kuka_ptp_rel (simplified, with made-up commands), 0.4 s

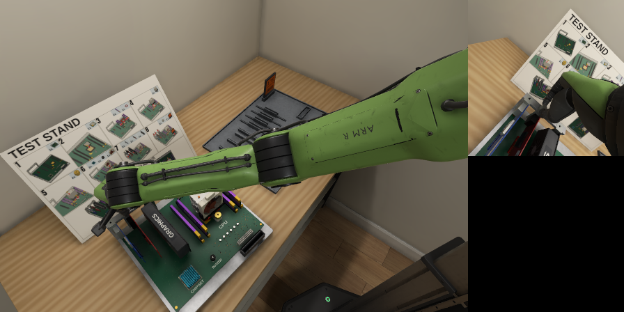R joints 20 33 62 -63 52, 521 -529 113, -4 -3 -100, 51 -86 0, 2, tips 15 35 124, 16 59 125, 7 45 63, -10 43 56. Torso joints 889. Base. Camera 390 -117 730, -25 -57 -78, -91 41 0

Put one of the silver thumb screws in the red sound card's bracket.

PTP_REL {A1 -0.08, A2 0.02, A3 0.14, A4 -0.06, A5 0.05}
GRIP(7.6)
SET_thumb({thumb_x -0.3, thumb_y -3.5, thumb_z 0.5})
SET_index({index_x -1.0, index_y 6.0, index_z 0.3})
